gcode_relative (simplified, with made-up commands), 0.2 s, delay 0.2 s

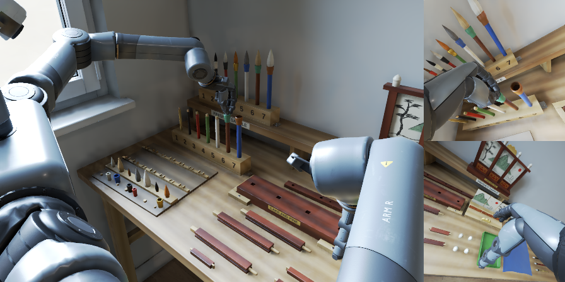R 536 -281 263, 0 0 -100, 100 0 0, 96, tips 17 -13 122, 29 106 123, 6 107 125, -18 107 121. L 673 379 216, 7 -3 -100, -89 -45 -5, 0, tips 18 -43 121, 24 -54 122, 6 -48 120, -13 -41 58. Base. Camera 113 -542 711, 41 77 -49, 87 -49 -5

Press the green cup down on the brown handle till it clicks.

T2 G91 G1 X0.6 Y1.3 Z0.3
T2 M100 (thumb) 0.4 -1.9 -0.6
T2 M100 (index) 0.0 1.0 -0.5
T2 M100 (middle) 0.0 1.3 -1.3
